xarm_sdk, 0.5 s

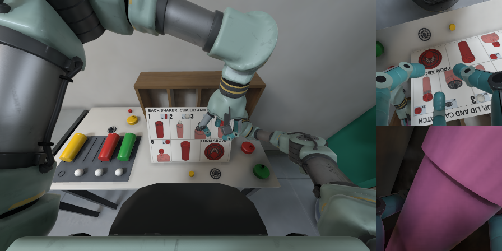R 772 -318 891, 100 6 -8, 6 -100 -2, 44, tips 0 -35 146, 22 15 144, -23 16 145. L 358 -94 1137, 4 4 -100, -30 95 3, 44, tips 0 30 147, 26 -15 146, -26 -15 146. Base. Head 0 48. Camera 106 -3 1445, 67 0 -75, 0 -100 0
right.set_servo_cartesian([772.4, -317.9, 891.5, -167.7, -85.5, -8.9])
right.set_gripper_position(262)
right.move_thumb(0.0, -35.1, 146.3)
right.move_index(22.0, 15.0, 144.2)
right.move_middle(-23.0, 15.9, 144.6)
left.set_servo_cartesian([358.1, -93.9, 1136.9, 178.3, 2.7, -162.8])
left.set_gripper_position(260)
left.move_thumb(0.0, 29.6, 146.6)
left.move_index(25.8, -14.9, 146.5)
left.move_middle(-26.0, -14.7, 146.1)
base.move(0.0, 0.0, 0.0)
head.move(0.0, 48.0)

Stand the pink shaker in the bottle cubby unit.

right.set_servo_cartesian([777.0, -319.4, 884.6, -167.3, -85.3, -9.4])
right.set_gripper_position(175)
right.move_thumb(0.0, -27.7, 144.7)
right.move_index(20.6, 11.9, 143.7)
right.move_middle(-20.1, 11.6, 143.6)
left.set_servo_cartesian([358.2, -93.8, 1136.9, 178.3, 2.7, -162.8])
left.set_gripper_position(259)
left.move_thumb(0.0, 29.5, 146.1)
left.move_index(25.9, -15.1, 146.5)
left.move_middle(-25.3, -14.5, 146.2)
base.move(-0.1, 0.1, 0.0)
head.move(0.1, 48.0)
